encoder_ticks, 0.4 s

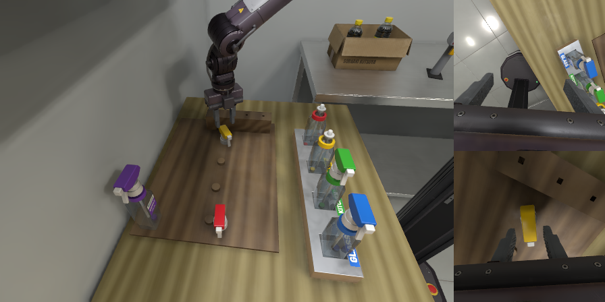R joints 85 85 -129 58 -51 21 6, 285 -703 100, -1 1 -100, -90 43 1, 42. L joints 147 -8 -135 99 -28 48 -159, 441 -51 386, 0 0 -100, 0 -100 0, 110. Torso joints 918. Base. Camera 723 -284 562, -52 -49 -70, -67 74 -2
3019,3011,578,2704,1466,2290,2117,42,3716,1962,515,3169,1728,2598,237,110,918,0,0,2048

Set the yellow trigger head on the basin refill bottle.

2992,3000,575,2698,1496,2302,2136,42,3715,1961,515,3169,1728,2598,238,110,918,0,0,2048
